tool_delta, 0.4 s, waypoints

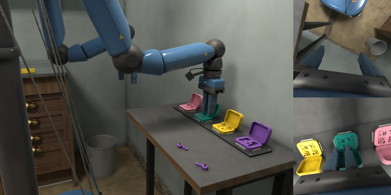R 240 309 864, 0 100 0, -38 0 93, 19. L -92 263 1158, 0 100 0, -66 0 75, 94. Base. Camera 358, 0 29 96, 100 -1 0

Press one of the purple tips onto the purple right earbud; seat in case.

R480549455500500499503 L500500500500500501500 B500500500
